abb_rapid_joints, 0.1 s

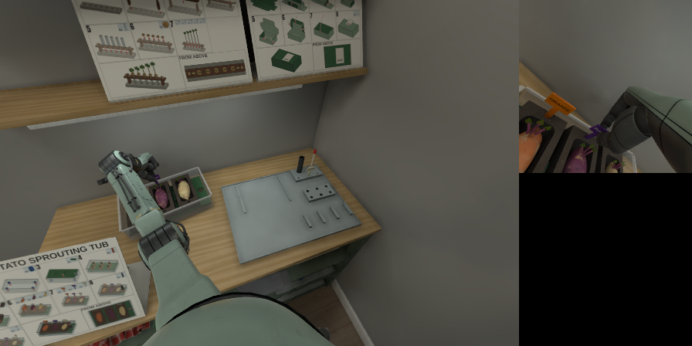R joints -26 51 54 -27 -70 20, 838 273 145, 12 -22 -97, 99 6 11, 0, tips 19 41 149, 22 66 151, 8 54 76, -13 51 67. Torso joints 676. Base. Camera 108 -22 798, 68 -19 -71, -27 -96 0
MoveAbsJ [-26.1,51.0,54.4,-27.5,-69.7,20.2], vmax, fine, tool0;
g_MoveTo 0.0;
Set_thumb [19.4,41.4,148.9];
Set_index [22.4,66.1,151.4];
Set_middle [7.8,53.5,76.2];
Set_ring [-13.3,51.3,67.3];
Set_torso [676.0];
Set_base [0.0,0.0,0.0];

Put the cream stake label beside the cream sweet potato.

MoveAbsJ [-26.1,51.1,54.3,-27.5,-69.6,20.2], vmax, fine, tool0;
g_MoveTo 8.0;
Set_thumb [19.5,36.1,148.9];
Set_index [20.8,73.5,150.8];
Set_middle [7.8,51.9,85.1];
Set_ring [-13.3,50.2,73.6];
